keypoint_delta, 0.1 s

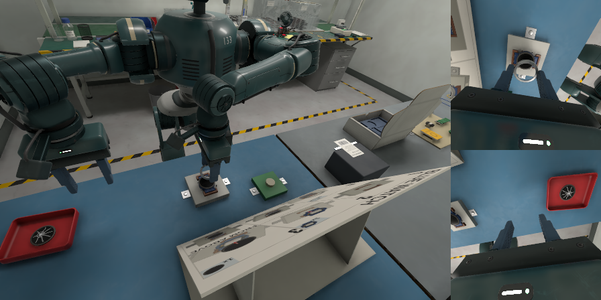R -238 348 250, 1 100 0, -91 1 -42, 53. L -4 392 341, 0 100 1, -39 -1 92, 48. Base. Camera 470, 6 69 73, 100 -9 0

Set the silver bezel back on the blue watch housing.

R501500500499500500499500500 L496522496507500482493499515 B500500500
